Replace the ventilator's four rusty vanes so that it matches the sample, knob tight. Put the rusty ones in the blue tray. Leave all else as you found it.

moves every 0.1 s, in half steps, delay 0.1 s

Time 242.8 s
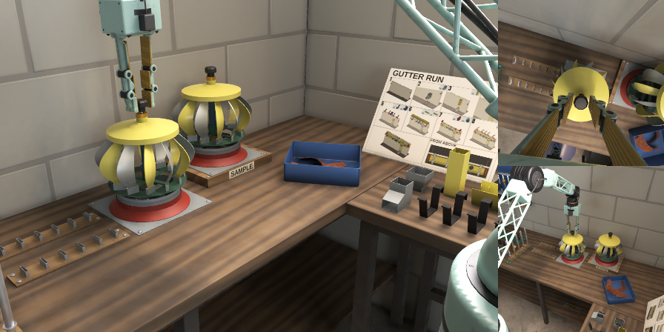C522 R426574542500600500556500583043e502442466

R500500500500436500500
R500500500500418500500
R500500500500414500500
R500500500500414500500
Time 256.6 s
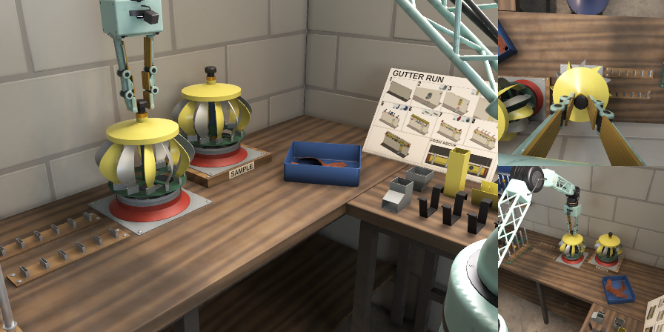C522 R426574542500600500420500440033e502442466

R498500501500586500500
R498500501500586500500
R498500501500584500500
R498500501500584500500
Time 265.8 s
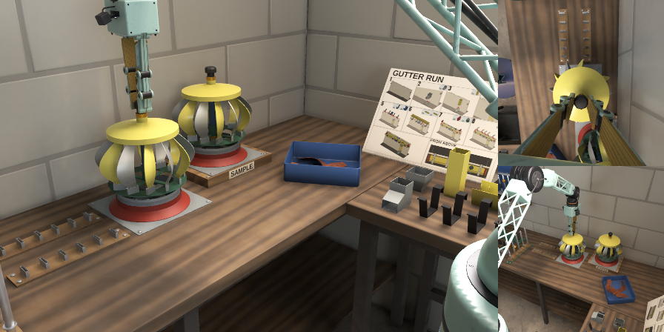C522 R426575542500600500445500584033e502442466

R498500501500586500500
R498500501500584500500
R498500501500584500500
R498500501500586500500
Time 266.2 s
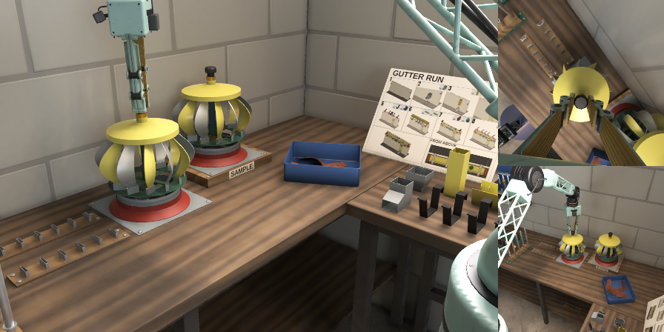C522 R426575542500600500504500600033e502442466

R498500501500582500500
R498500501500554500500
R498500501500522500500
hold
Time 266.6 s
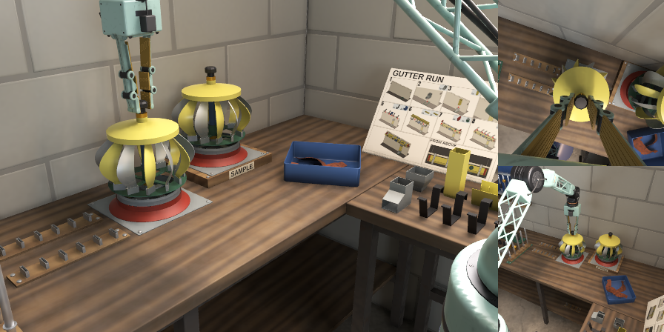C522 R426575542500600500555500583033e502442466

hold
R498500501500498500510
R498500501500498500509
hold
hold
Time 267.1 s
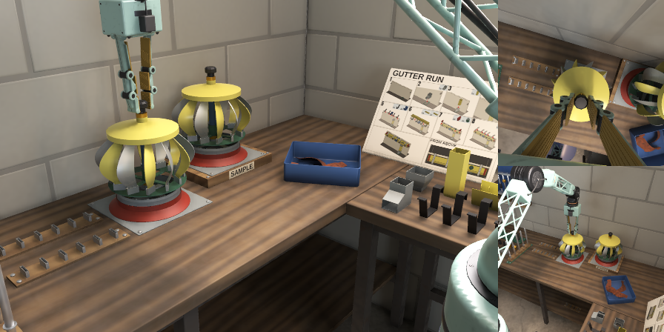C522 R426575542500600500557500582034e502442466

R500500500500496500500
R500500500500468500500
R500500500500436500500
R500500500500418500500
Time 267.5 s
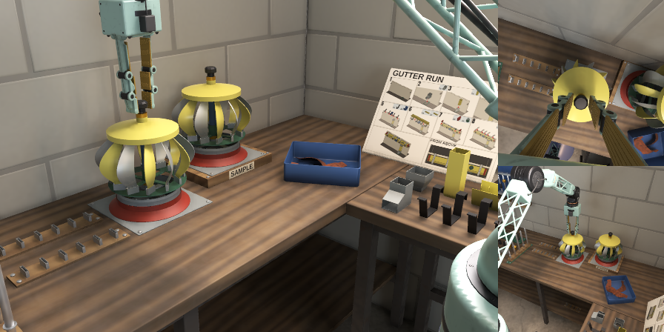C522 R426575543500600500549500587043e502442466

R500500500500414500500
R500500500500414500500
R500500500500414500500
R502500499500416500500
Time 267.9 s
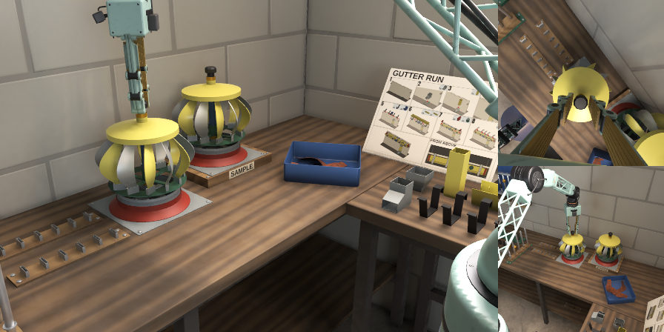C522 R426575543500600500490500600042e502442466

R500500500500416500500
R500500500500416500500
R500500500500414500500
R500500500500414500500
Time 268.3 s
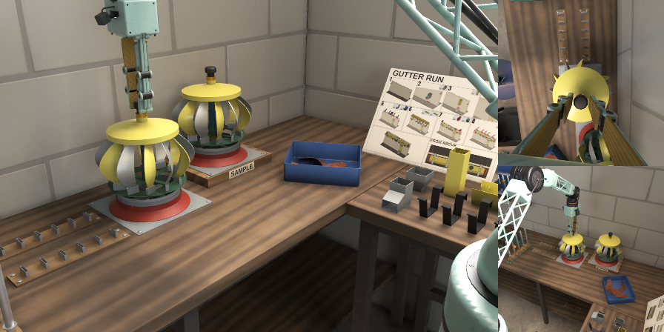C522 R426575542500600500434500576042e502442465

R500500500500416500500
R500500500500416500500
R500500500500416500500
R500500500500414500500
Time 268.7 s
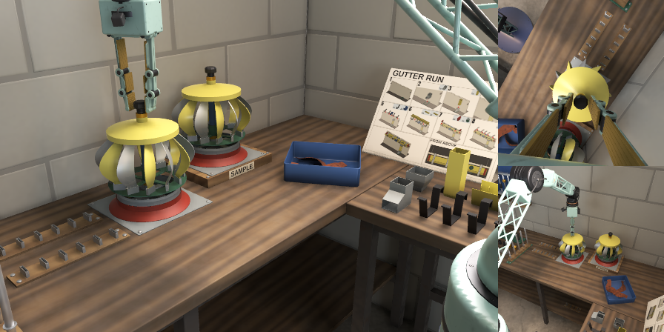C522 R426575542500600501403500523042e502442465

R500502500499414498500
R500500500499414498500
R500500500500416500500
R500500500500416500500
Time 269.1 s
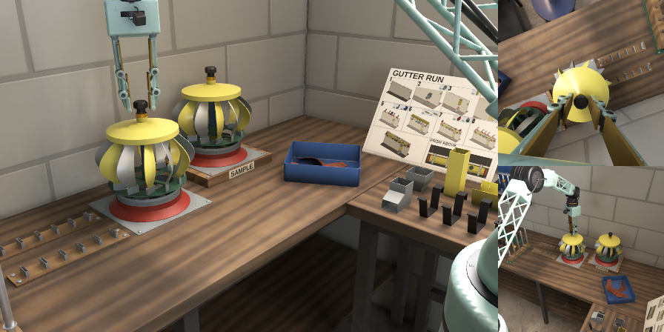C522 R426575542500600500408500461042e502442466

R500500500500414500500
R500500500500416500500
R500500500500416500500
R500498500500414500500
